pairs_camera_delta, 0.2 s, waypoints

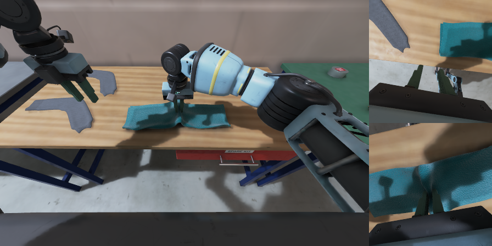R -23 -60 531, 0 62 78, -100 3 -2, 11. L -299 -78 374, 0 61 79, 99 9 -6, 38. Base. Head 0 52. Camera 1250, 0 -62 -78

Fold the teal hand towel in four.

R: position x=+0 y=-26 z=-34 rotation rx=-0.1 ry=+0.0 rz=-0.1 grip=-5 | L: position x=+0 y=+0 z=+0 | base forward=+0 left=+0 turn_left=+0.0
